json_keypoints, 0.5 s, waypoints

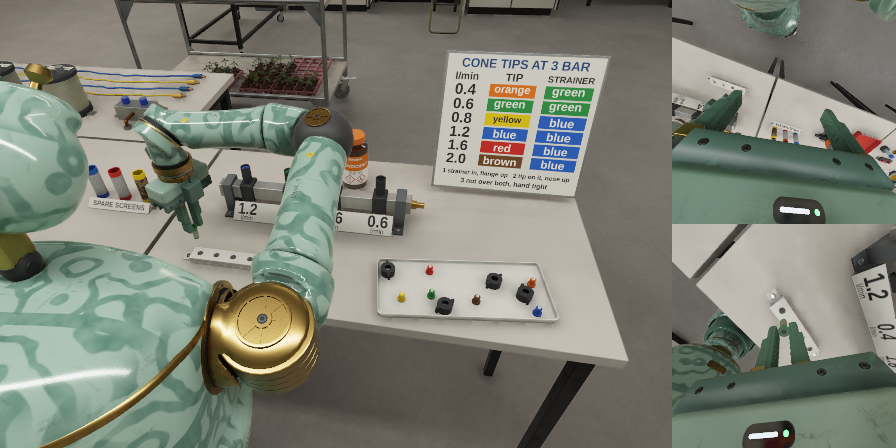R 448 2 101, 0 1 -100, 87 -49 -1, 15. L 291 166 372, 1 0 -100, 0 100 0, 110. Base. Camera -195 -344 674, 75 6 -66, 5 -100 -4
{"right": {"points": [448.2, 1.1, 221.3, 432.5, 10.3, 101.4, 462.9, -6.9, 101.2]}, "left": {"points": [290.4, 165.8, 491.7, 291.1, 231.3, 372.0, 291.3, 101.3, 371.5]}, "base": [0.0, 0.0, 0.000]}

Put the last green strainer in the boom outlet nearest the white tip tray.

{"right": {"points": [485.3, -108.1, 275.0, 470.4, -99.5, 155.2, 498.6, -115.6, 154.9]}, "left": {"points": [290.3, 165.3, 491.8, 291.0, 230.8, 372.1, 291.2, 100.8, 371.5]}, "base": [0.1, 0.0, 0.000]}
